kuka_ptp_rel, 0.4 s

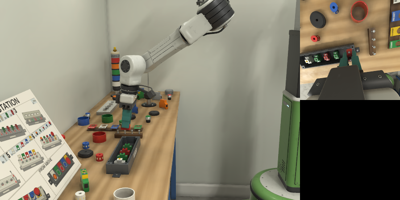R joints -92 86 127 114 117 52 147, 669 314 91, 14 0 -99, -1 -100 0, 15. Torso joints 540. Base. Camera 435 1451 459, 12 -97 -23, -99 -12 -3

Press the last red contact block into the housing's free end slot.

PTP_REL {A1 -0.89, A2 -3.98, A3 2.84, A4 -5.51, A5 2.16, A6 -2.82, A7 3.51}
GRIP(0.0)
